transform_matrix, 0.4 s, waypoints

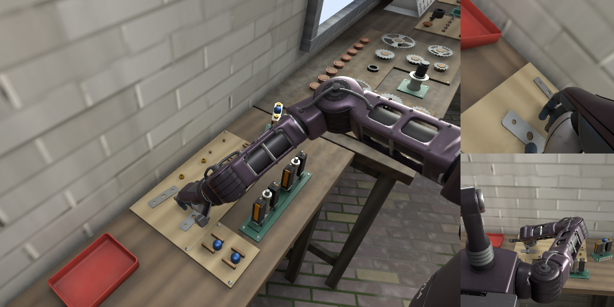R 570 -24 882, 0 0 -100, 100 4 0, 21, tips 13 16 91, 14 63 92, 5 37 63, -8 34 55, -17 33 50. Base. Camera 223 276 1536, 44 -56 -70, -79 -62 1
matrix: -0.038 0.999 0.002 0.570 0.999 0.038 -0.002 -0.024 -0.002 0.002 -1.000 0.882; gripper: 0.021; thumb: 0.013 0.016 0.091; index: 0.014 0.063 0.092; middle: 0.005 0.037 0.063; ring: -0.008 0.034 0.055; little: -0.017 0.033 0.050
base: 0.000 0.000 0.000

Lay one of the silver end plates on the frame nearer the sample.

matrix: -0.038 0.999 0.006 0.570 0.999 0.038 -0.003 -0.024 -0.003 0.006 -1.000 0.867; thumb: 0.013 0.016 0.090; index: 0.013 0.063 0.092; middle: 0.005 0.037 0.062; little: -0.018 0.033 0.050
